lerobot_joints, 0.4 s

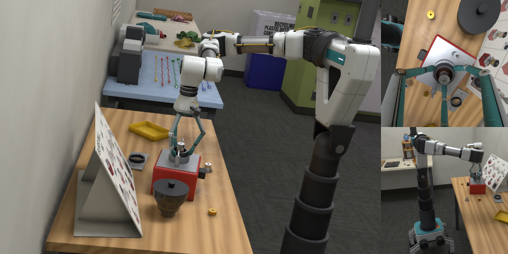R joints 79 35 -91 113 78 -87 97, 521 -74 145, 0 -1 -100, 95 -32 0, 54, tips 0 -34 199, 28 16 200, -29 17 200. Torso joints 404. Base. Camera 923 1397 772, -26 -91 -33, -96 23 14
{"j1.pos": 79.1, "j2.pos": 35.1, "j3.pos": -91.1, "j4.pos": 113.1, "j5.pos": 77.8, "j6.pos": -87.1, "j7.pos": 97.2, "grip.pos": 31, "thumb_x.pos": 0.0, "thumb_y.pos": -33.8, "thumb_z.pos": 199.0, "index_x.pos": 28.3, "index_y.pos": 16.3, "index_z.pos": 199.6, "middle_x.pos": -29.3, "middle_y.pos": 16.6, "middle_z.pos": 199.5, "t1.pos": 404.5, "forward.pos": 0.0, "left.pos": 0.0, "turn_left.pos": 0.0}

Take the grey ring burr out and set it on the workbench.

{"j1.pos": 79.7, "j2.pos": 35.2, "j3.pos": -90.5, "j4.pos": 113.5, "j5.pos": 78.7, "j6.pos": -87.8, "j7.pos": 97.4, "grip.pos": 21, "thumb_x.pos": 0.0, "thumb_y.pos": -5.8, "thumb_z.pos": 191.0, "index_x.pos": -2.7, "index_y.pos": -1.7, "index_z.pos": 188.5, "middle_x.pos": 3.2, "middle_y.pos": -3.4, "middle_z.pos": 187.3, "t1.pos": 404.5, "forward.pos": 0.1, "left.pos": -0.1, "turn_left.pos": 0.0}
